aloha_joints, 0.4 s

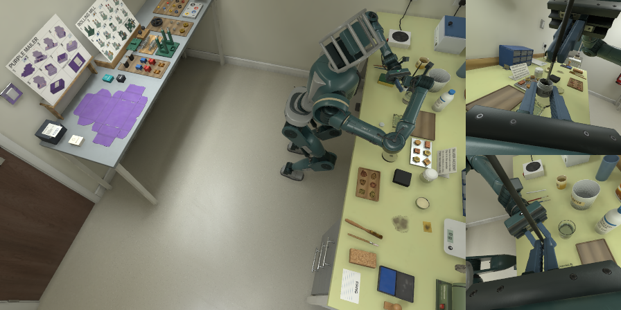R joints 95 26 -68 104 -74 68 171, 400 71 1042, 1 70 -71, 100 -1 1, 5. L joints 86 75 -98 135 -137 -6 -143, 401 85 975, 43 -90 -6, -90 -43 0, 24. Torso joints 268. Base. Camera -57 -1132 2184, -22 42 -88, 94 32 -8
[1.498, 1.303, -1.719, 2.354, -2.390, -0.103, -2.497, 0.22, 1.659, 0.445, -1.191, 1.814, -1.284, 1.184, 2.993, 0.04, 0.268, 0.000, 0.000, 0.000]

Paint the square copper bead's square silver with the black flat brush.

[1.497, 1.303, -1.718, 2.353, -2.390, -0.103, -2.498, 0.00, 1.653, 0.448, -1.195, 1.816, -1.288, 1.182, 2.989, 0.00, 0.268, 0.000, 0.000, 0.000]
